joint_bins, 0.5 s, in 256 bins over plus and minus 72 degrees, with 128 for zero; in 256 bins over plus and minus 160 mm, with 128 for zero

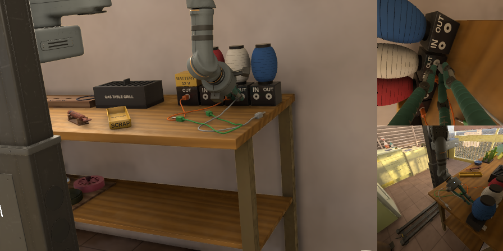R joints 67 -30 87 99 -15 -76 -132, 620 -322 830, 87 2 -50, -24 -87 -44, 19. Torso joints 852. Base. Camera -820 -916 1127, 85 47 -24, 46 -88 -10

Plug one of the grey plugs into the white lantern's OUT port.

126 128 128 124 127 132 129 0 128 128 128 128
